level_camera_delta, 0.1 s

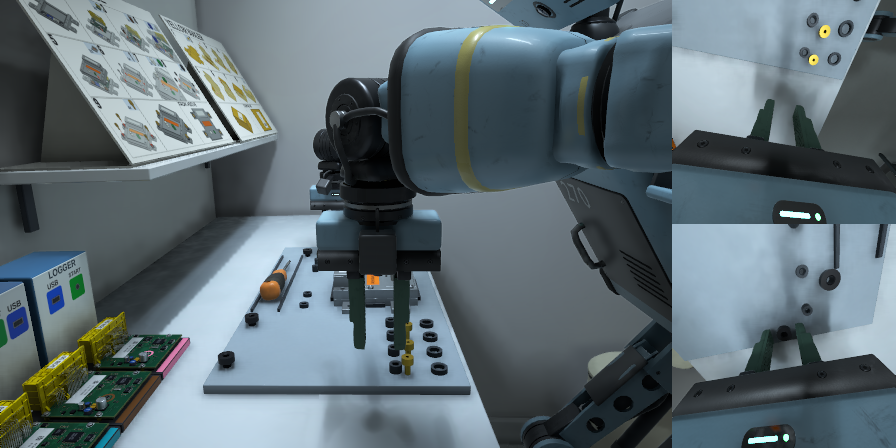R -6 276 1013, -1 100 0, -100 -1 6, 32. L 35 215 430, 0 100 0, 99 1 -11, 28. Base. Camera 308, -1 23 97, 100 4 0

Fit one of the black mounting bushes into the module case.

R500500500500500500468 L500500500 B500500500
